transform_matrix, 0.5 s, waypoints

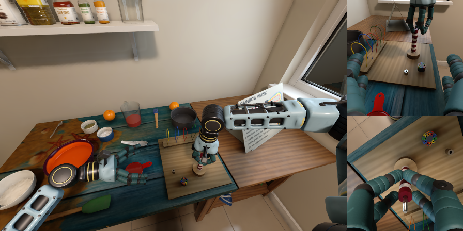R 397 -202 907, 0 0 -100, 50 87 0, 0, tips 19 -9 131, 19 4 130, -19 17 132, -19 -17 131. L 416 48 937, 14 -96 -26, -99 -15 0, 112, tips 19 66 131, 19 -66 131, -19 -66 131, -19 66 131. Base. Camera 136 -19 1389, 74 -17 -65, -22 -97 0
right matrix: -0.869 0.495 -0.003 0.397 0.495 0.869 -0.003 -0.202 0.001 -0.004 -1.000 0.907; gripper: 0.000; thumb: 0.019 -0.009 0.131; index: 0.019 0.004 0.130; middle: -0.019 0.017 0.132; ring: -0.019 -0.017 0.131
left matrix: 0.039 -0.989 0.140 0.416 -0.257 -0.145 -0.955 0.048 0.966 0.001 -0.260 0.937; gripper: 0.112; thumb: 0.019 0.066 0.131; index: 0.019 -0.066 0.131; middle: -0.019 -0.066 0.131; ring: -0.019 0.066 0.131
base: 0.000 0.000 0.000

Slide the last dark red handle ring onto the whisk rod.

right matrix: -0.910 0.414 -0.004 0.371 0.414 0.910 -0.003 -0.187 0.002 -0.004 -1.000 0.912; gripper: 0.005; thumb: 0.019 -0.016 0.131; index: 0.019 0.012 0.131; middle: -0.019 0.016 0.131; ring: -0.019 -0.016 0.130
